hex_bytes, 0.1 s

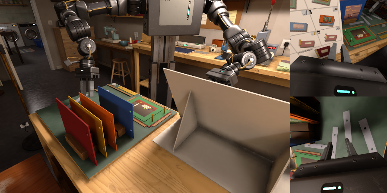R -264 334 625, -1 91 -42, -85 21 48, 40. L 226 278 543, -80 48 -35, -32 15 94, 15. Base. Camera 413, 0 48 88, 100 0 0

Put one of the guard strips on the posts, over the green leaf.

84084E82C754859810A93800800800800800800DD7800800800
